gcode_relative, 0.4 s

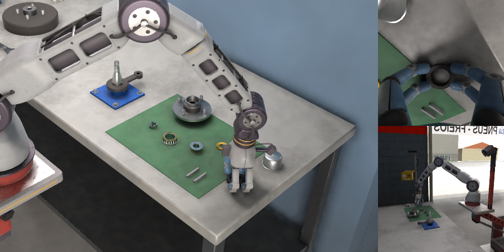R 734 -393 -5, 0 6 -100, -64 -77 -4, 34, tips 19 -26 130, 18 24 130, -18 24 130, -18 -27 130. Base. Camera -210 -1051 1049, 59 53 -61, 70 -72 5

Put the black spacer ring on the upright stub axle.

G91 G1 X0.3 Y0.6 Z17.2 A-0.6 B-1.5 C0.0 S19.5
